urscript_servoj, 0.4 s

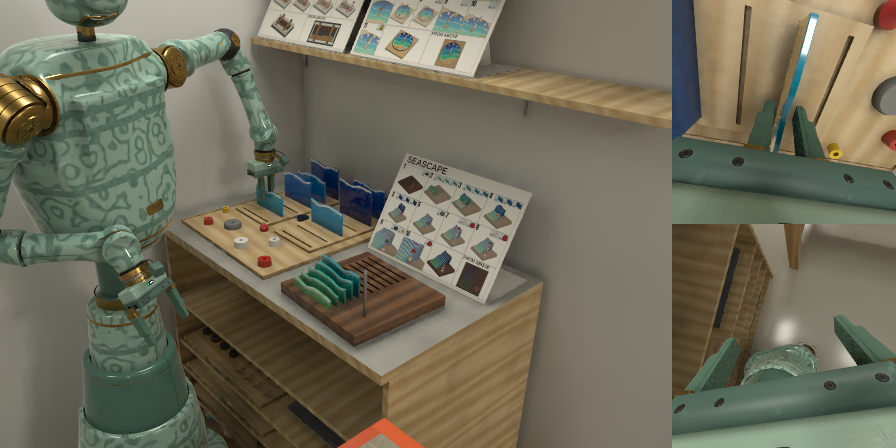R joints -30 7 -25 122 0 -76 50, 249 -142 924, 49 -1 -87, -1 -100 0, 110. L joints 13 98 -82 96 104 -23 -31, 126 594 950, 0 -1 -100, -50 -87 0, 22. Torso joints 529. Base. Camera 1010 -1096 1707, -32 85 -41, 93 36 1
servoj([-0.5311, 0.1180, -0.4439, 2.1268, -0.0075, -1.3202, 0.8709]) # right
rq_move(0) # right
servoj([0.2295, 1.7174, -1.4335, 1.6792, 1.8098, -0.3971, -0.5424]) # left
rq_move(203) # left
set_torso([0.529])
set_base([0.000, 0.000, 0.0000])

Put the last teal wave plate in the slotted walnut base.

servoj([-0.5310, 0.1175, -0.4443, 2.1261, -0.0091, -1.3203, 0.8713]) # right
servoj([0.2258, 1.7008, -1.4338, 1.6637, 1.7973, -0.3926, -0.5351]) # left
set_base([0.000, 0.000, -0.0001])
